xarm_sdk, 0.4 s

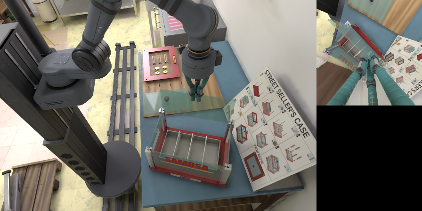R 562 -158 300, 0 1 -100, 36 93 1, 9. Base. Camera 439 -643 875, -3 63 -77, 99 -9 -10
arm.set_servo_cartesian([561.8, -158.0, 300.4, 179.6, 0.1, 158.6])
arm.set_gripper_position(60)
base.move(0.0, 0.0, 0.0)

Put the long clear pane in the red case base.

arm.set_servo_cartesian([561.9, -158.1, 256.6, 179.5, -0.2, 158.6])
arm.set_gripper_position(2)
